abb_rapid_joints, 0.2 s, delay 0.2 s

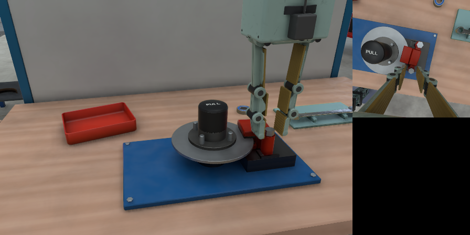R joints 44 42 98 0 40 133, 609 -560 109, 0 0 -100, 4 -100 0, 35. Torso joints 145. Camera 144 -305 372, 89 -14 -44, -16 -99 -3
MoveAbsJ [44.0,41.8,97.8,0.0,40.4,133.4], vmax, fine, tool0;
g_MoveTo 35.2;
Set_torso [144.5];

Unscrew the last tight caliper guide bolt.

g_MoveTo 0.1;
